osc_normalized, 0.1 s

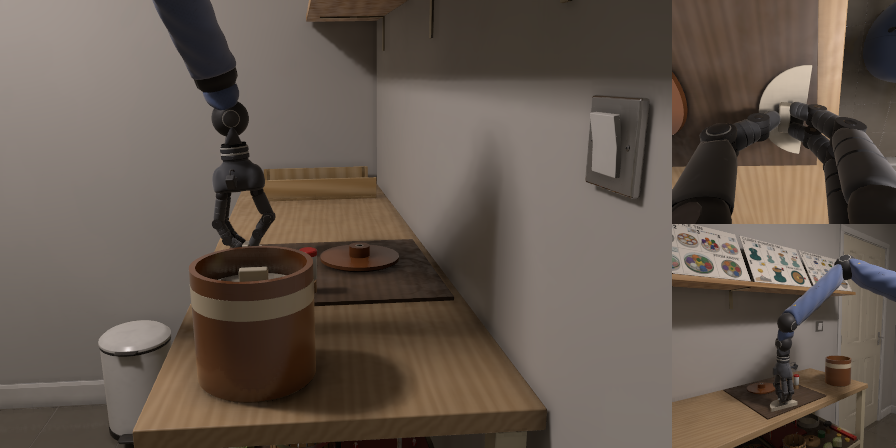R 724 -442 52, 4 -7 -100, -62 78 -8, 10, tips 0 -16 175, 15 16 177, -15 16 177. Base. Camera -43 -1453 400, 70 67 -24, 69 -72 -2

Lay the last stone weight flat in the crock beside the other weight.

[-0.005, -0.006, 0.061, 0.000, 0.000, 0.000, 0.99, 0.000, 0.000, 0.000, 0.000, 0.000, 0.000, 0.000, 0.000, 0.000, 0.000, 0.000, 0.000]
